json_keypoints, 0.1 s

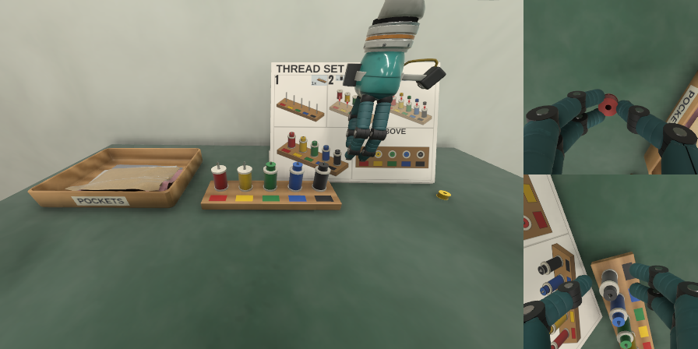R 516 -154 129, 1 2 -100, -99 17 -1, 39, tips 0 -28 146, 12 27 147, -12 27 146. L 316 354 111, 0 0 -100, 94 35 0, 11, tips 0 14 145, 12 -14 147, -12 -13 147. Base. Head 3 32. Camera 198 5 259, 85 5 -53, 5 -100 0
{"right": {"points": [515.3, -155.6, 248.8, 545.1, -158.6, 128.9, 487.3, -148.8, 128.6], "thumb": [0.0, -28.4, 145.8], "index": [11.5, 27.4, 146.6], "middle": [-11.5, 27.3, 146.4]}, "left": {"points": [315.3, 354.4, 230.6, 330.2, 359.3, 110.6, 301.2, 348.6, 110.5], "thumb": [0.0, 14.1, 145.1], "index": [11.5, -14.4, 146.6], "middle": [-11.5, -13.2, 146.7]}, "base": [0.0, 0.0, 0.000], "head": [0.054, 0.560]}

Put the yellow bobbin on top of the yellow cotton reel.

{"right": {"points": [515.9, -188.5, 245.8, 545.6, -193.4, 125.9, 488.4, -180.0, 125.6], "thumb": [0.0, -28.1, 145.8], "index": [11.5, 26.8, 146.5], "middle": [-11.5, 27.4, 146.4]}, "left": {"points": [347.4, 317.1, 237.5, 357.4, 318.5, 117.6, 338.3, 312.5, 117.6], "thumb": [0.0, 6.9, 142.4], "index": [11.5, -7.4, 144.3], "middle": [-11.5, -7.0, 144.2]}, "base": [0.0, -0.1, 0.000]}
